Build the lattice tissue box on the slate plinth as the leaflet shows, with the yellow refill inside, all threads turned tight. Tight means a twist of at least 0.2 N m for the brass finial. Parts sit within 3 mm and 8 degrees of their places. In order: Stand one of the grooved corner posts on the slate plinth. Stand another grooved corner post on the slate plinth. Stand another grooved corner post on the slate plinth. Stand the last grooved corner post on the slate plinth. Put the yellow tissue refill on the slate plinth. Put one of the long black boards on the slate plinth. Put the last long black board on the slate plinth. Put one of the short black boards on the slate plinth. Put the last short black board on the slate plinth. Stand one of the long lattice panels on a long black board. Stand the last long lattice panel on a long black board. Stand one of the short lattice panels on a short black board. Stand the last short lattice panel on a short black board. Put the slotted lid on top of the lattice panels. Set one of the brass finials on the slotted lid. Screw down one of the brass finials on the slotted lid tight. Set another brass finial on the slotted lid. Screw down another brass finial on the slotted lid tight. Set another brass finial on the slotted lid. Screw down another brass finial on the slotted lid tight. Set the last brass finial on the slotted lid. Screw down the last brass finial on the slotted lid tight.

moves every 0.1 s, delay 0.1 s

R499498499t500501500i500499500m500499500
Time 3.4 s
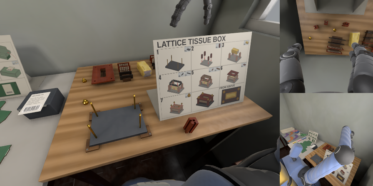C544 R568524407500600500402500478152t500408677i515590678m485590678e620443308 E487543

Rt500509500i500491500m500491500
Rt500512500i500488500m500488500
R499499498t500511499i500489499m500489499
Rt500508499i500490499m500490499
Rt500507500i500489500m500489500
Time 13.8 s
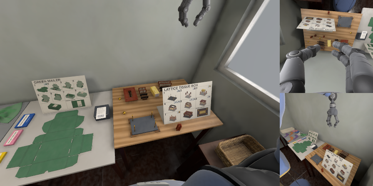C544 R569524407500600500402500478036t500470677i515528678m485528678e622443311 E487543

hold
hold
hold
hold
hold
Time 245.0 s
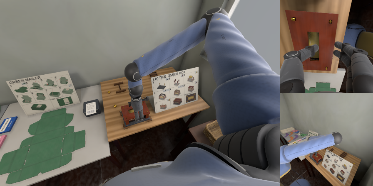C548 R499664347500600501533501405049t500463676i515535678m485535678e587536389 E481548

Rt500499500i500501500m500501500
hold
Ri500501500m500501500
hold
R499496499
R499491498
R499484498
R499478499
R499479499e506484496
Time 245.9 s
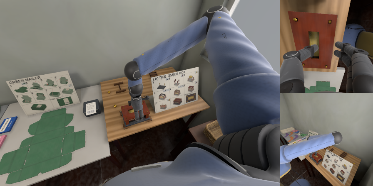C548 R498660347500600501533501405051t500463676i515536678m485536678e588534389 E481548

R500486499
R499493499
hold
hold
Rt500499500
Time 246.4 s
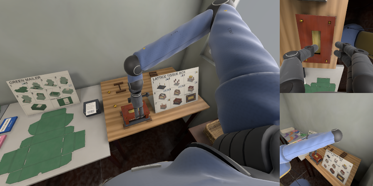C548 R498654347500600501533501405051t500463676i515536678m485536678e589528388 E481548

Rt500492503i500508502m500508502
Rt500474505i500525504m500525504
Rt500457503i500537503m500537503
Rt500456498i500544498m500544498
Ri500531496m500531496
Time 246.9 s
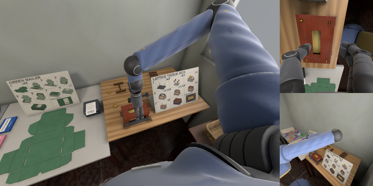C548 R498654347500600501533501405114t500429682i515566683m485566682e588528388 E481548

Rt500486496i500518496m500518496
hold
hold
R497498500500498500500t500503499i500497500m500496500
R495498501500497500500t500512500i500488500m500488500
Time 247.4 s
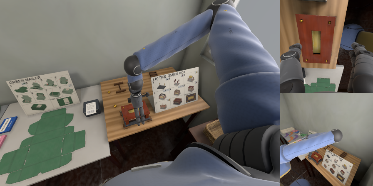C548 R498654347500600501533501406152t500408677i515590678m485590678e588528388 E481548

R495498502500496500500
R494499502500496500500t500510499i500490499m500490499
R493499503500495500500t500507499i500490499m500490499
R491498505500493500500t500506500i500489500m500489500
R489498506501492500500t500506500i500488500m500488500
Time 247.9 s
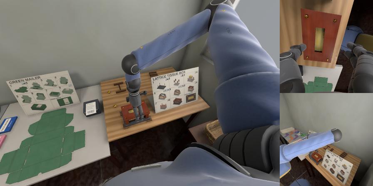C548 R495654349500600500541500409125t500424677i515572678m485572678e587528388 E481548

R488498506501492500500t500507500i500488500m500487500
R487498506500491500500t500507500i500488500m500488500
R487498507500489500500t500508500i500488500m500488500
R485498509500488500500t500508500i500488500m500488500
R483498510500487500500t500509500i500488497m500488496e489496501
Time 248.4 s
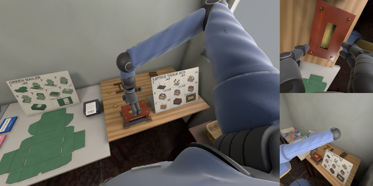C548 R489653354500600501558501418097t500435677i515554678m485554678e582528389 E481548

R482498510500486500500t500509499i500488491m500488490
R482497510500486500500t500510500i500487485m500487483
R482497511501486500500t500510500i500488485m500488486
R481498512501486500500t500512494i500489491m500489492
R481498512500486500500t500512489i500490496m500490498
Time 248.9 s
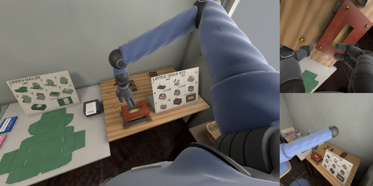C548 R479653360500600500577500437062t500449677i515534662m485533661e574526390 E481548

R481498511500485500500t500512484i500494499m500494499
R481498511501485500500t500512488i500495500m500495500
R481498511501486501500t500509493i500497500
R481499511500486501500t500507497e488497500
R482500511500486500500t500505499
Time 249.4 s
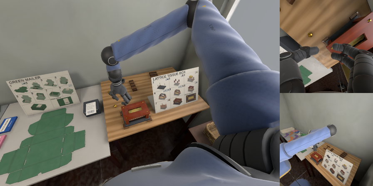C548 R468653367500600500592500461034t500468659i515525660m485524660e565525390 E481548

R481501511500485500500t500505500
R482503511500486500500t500504500
R483506510501487500500
R484509509501488501500
R484510509501488501500
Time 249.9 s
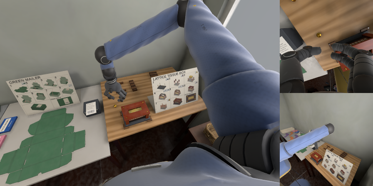C548 R459655374501600500599499487027t500474659i515524660m485524660e556524390 E481548

R485511509500488500500
R488514507500491500500
R492517503501494500500
R494518502501495501500
R494518503501496501500
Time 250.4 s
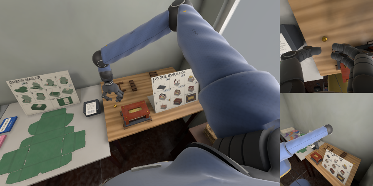C548 R453664378501600500600499505027t500474658i515524660m485524660e548529391 E481548

R496517502500497500500e492512501
R497516500500498500500e494510501
R498515499e496511501
R499515499
R500514499
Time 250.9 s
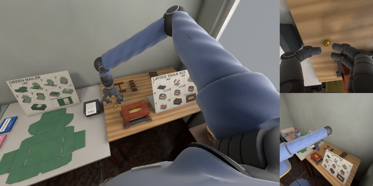C548 R451674379501600500600499509027t500474658i515524660m485524660e544534391 E481548

R500512499
R499508499
R499506499
R500506499
R500505499
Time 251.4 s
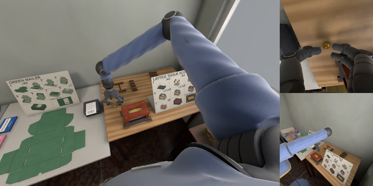C548 R451680379500600500600500509027t500474658i515524660m485524660e543539392 E481548

R499502499
hold
hold
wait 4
R498504498
R497509498500499500500
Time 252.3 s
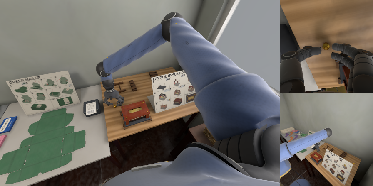C548 R451681380500600500600500509027t500474658i515524660m485524660e543540392 E481548

R497511499
R498511499
R499511498
R499508499
R499504499
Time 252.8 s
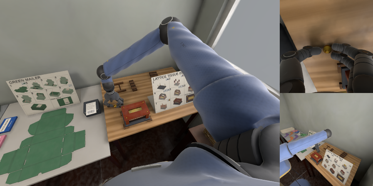C548 R450687379500600500600500510027t500474658i515524660m485524660e541545392 E481548

hold
hold
R500501499t500504500i500495500m500495500
hold
hold
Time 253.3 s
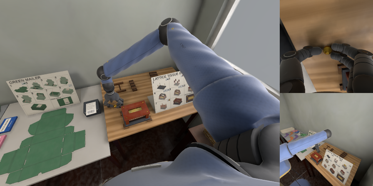C548 R450688380500600500600500510023t500476658i515522660m485522660e541546392 E481548

Rt500503501i500496501m500496501
Ri500496501m500496501
Rt500503501i500496501m500496501
Rt500499500i500499500m500499500
Rt500501499i500499499m500499499
Rt500503497i500497498m500497498
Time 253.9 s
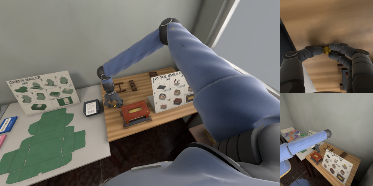C548 R450688380500600500600500510016t500479659i515518660m485517661e541545392 E481548

Rt500505497
Rt500504498
Rt500505499i500496499m500496499
hold
hold
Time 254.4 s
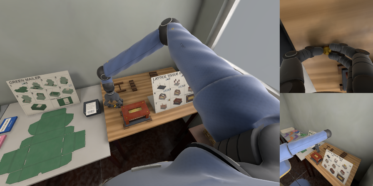C548 R450688380500600500600500510014t500480658i515517659m485517659e541546392 E481548

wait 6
R500495498
R500489498
R502483499501499500500
R507478498501497500500
R517474497500492500500e519479500
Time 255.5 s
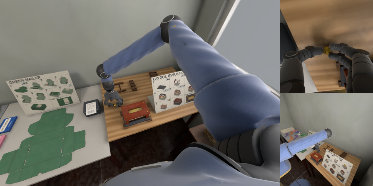C548 R451683379500600501599500511014t500480658i515517660m485517660e542543392 E481548

R527471496500487500500e527473499
R535468494499483500500
R540466492499480500500
R541467489500474499500
R540472486500470499500
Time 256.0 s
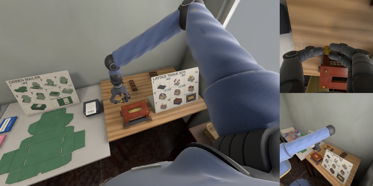C548 R469666377499600501591500541014t500480658i515517660m485517660e559527391 E481548

R537479485499468499500e534477493
R537485483499467499500e530481492
R537490482500467499500
R539494481500467499500
R541496479499469499500e542505493
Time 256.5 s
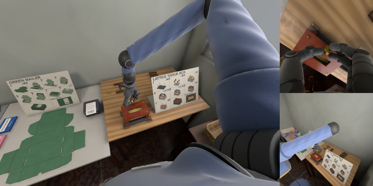C548 R490658368499600501550499587014t500480658i515517660m485517660e578515387 E481548

R544498476499472499500e550517493
R543501476500478499500
R539503478500484499500
R533503480499489499500e541520490
R529502483499492499500e541525490
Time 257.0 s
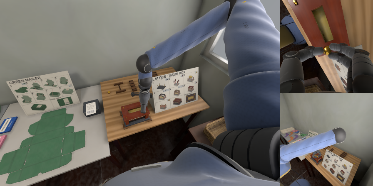C548 R513659357500600501508499600014t500480658i515517660m485517660e601520382 E481548

R523502488500494499500
R514501491500496499500
R506500494
hold
hold
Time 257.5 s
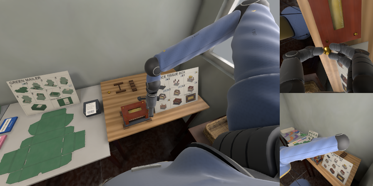C548 R522660352500600500500500600014t500480658i515517660m485517660e613527379 E481548

hold
hold
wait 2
R494500499501500501500
R489502499
R489504499
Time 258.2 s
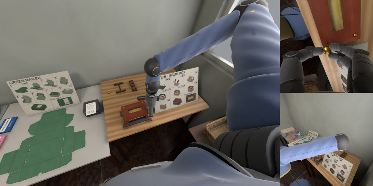C548 R520661352499600501500499600014t500480658i515517660m485517660e613527379 E481548

R490504498
R494504498501500501500
R498504499
R500504499
R500503499
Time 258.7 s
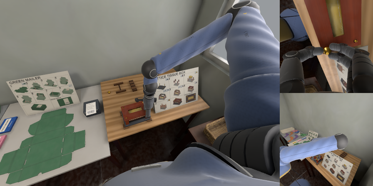C548 R517664352499600502500498600014t500480658i515517660m485517660e609529382 E481548

hold
R500500499
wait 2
R499500499499519500500e502501499
R499500499499539500500
R499500499500546500500e502503499
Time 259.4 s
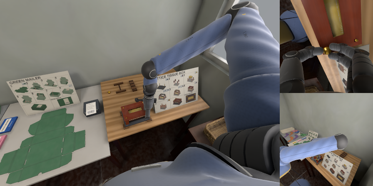C548 R517664352499600501512499599014t500480658i515517660m485516660e608530382 E481548

R499500499500547500500
R499500499500547500500
R499500499500547500500e502504500
R499500499500546500500
R499500499500546500500e502502500
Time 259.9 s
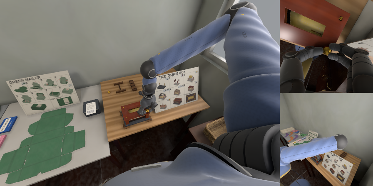C548 R517664352500600502584499554014t500480658i515517660m485516660e607530382 E481548

R499500499500546500500
R499500499500546500500
R500499499500546500500e505503499
R500499499500547500500
R499500499500547500500e505503499
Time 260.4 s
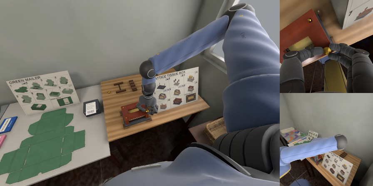C548 R516664353501600501595500469014t500480658i515517660m485516660e607532383 E481548

R500500499500547500500
R500499499500547500500e507504498
R500500499500548500500
R500500499500549500500e507505498
R500499499499548500500
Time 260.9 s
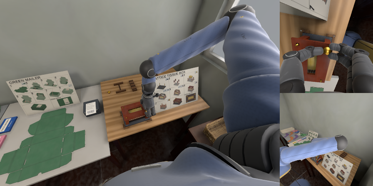C548 R517664353501600500534500406013t500480658i515517660m485516660e608533382 E481548

R500500499499548500500e508505497
R500500499500547500500
R500499499500548500500e507503497
R500499498500548500500
R499500498500546500500
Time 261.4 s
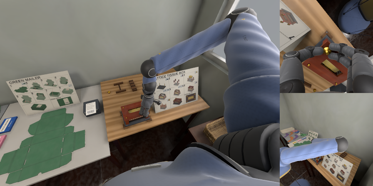C548 R517664353500600499445499417013t500480658i515517660m485516660e610534382 E481548

R499500499500546500500e507504498
R499499499500546500500
R499499498500546500500
R499499498500546500500e507504498
R499500499500546500500
